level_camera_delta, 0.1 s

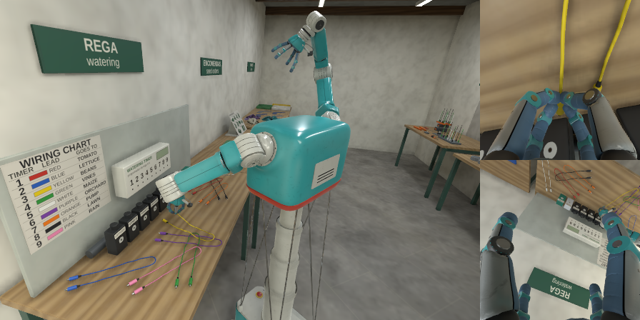R 209 -41 1281, -59 77 23, -53 -15 -84, 126, tips 0 -73 123, 72 0 123, 0 72 123, -72 0 123. L -311 736 1083, -20 97 14, 19 17 -97, 7, tips 0 8 120, 6 0 121, 0 -13 123, -14 0 124. Base. Camera 777, 2 36 93, 100 -5 0

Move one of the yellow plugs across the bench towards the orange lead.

R501500500500500500500 L540474512500511500493t500490494i480500486m500525483r526500483 B500500500
